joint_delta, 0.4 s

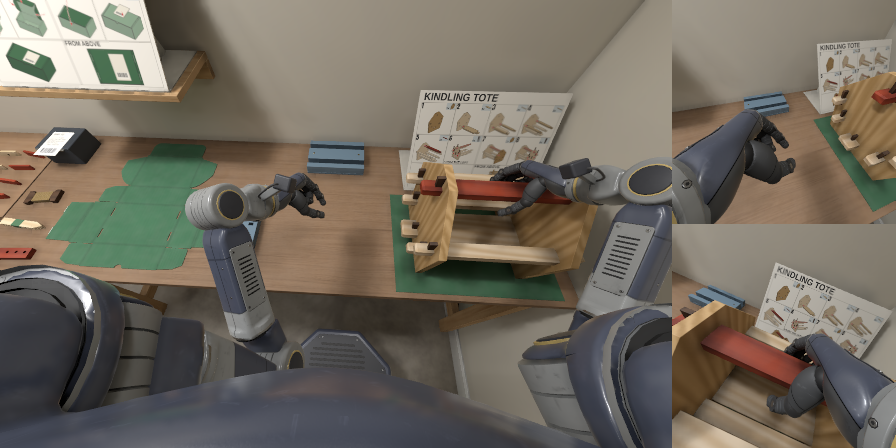R joints 76 41 -46 103 61 -93 1, 451 -348 1079, -1 34 -94, 100 2 0, 59, tips 15 10 124, 21 84 125, 4 83 125, -12 83 122, -27 86 110. L joints 103 -19 -100 128 17 -94 10, 406 57 1071, 0 -60 -80, -100 0 0, 8, tips 15 -30 124, 15 -63 125, 6 -44 74, -10 -40 66, -21 -39 59. Torso joints 690. Base. Head 4 60. Camera 99 2 1534, 50 3 -87, 6 -100 0

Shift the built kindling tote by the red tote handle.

R488527516504516483523501t500500500i500500500m500500500r500500500l500500500 L500500500500500500500501t500499500i500500500m500500500r500500499l500500499 B500500500 E499500
